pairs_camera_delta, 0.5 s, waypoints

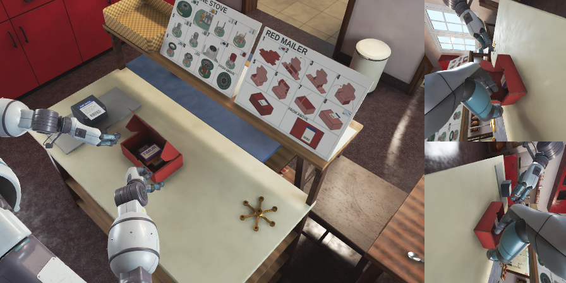R -221 142 1438, 56 4 83, -70 -52 49, 30, tips 21 23 153, 22 93 155, 9 55 93. L -421 -26 1553, 46 -7 89, -84 -36 40, 42, tips 21 -27 153, 30 -89 154, 6 -89 154. Base. Camera 1302, 0 -65 -76

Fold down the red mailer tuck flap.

R: position x=+54 y=+2 z=-7 rotation rx=-13.8 ry=-12.4 rz=+11.5 grip=+1 thumb thumb_x=+0 thumb_y=-1 thumb_z=+0 index index_x=+0 index_y=+0 index_z=+0 middle middle_x=+0 middle_y=+0 middle_z=+0 | L: position x=-13 y=-37 z=-24 rotation rx=-18.1 ry=-9.7 rz=-6.6 grip=+1 thumb thumb_x=+0 thumb_y=+1 thumb_z=+0 index index_x=+0 index_y=+0 index_z=+0 middle middle_x=+0 middle_y=+0 middle_z=+0 | base forward=+0 left=+0 turn_left=+0.0
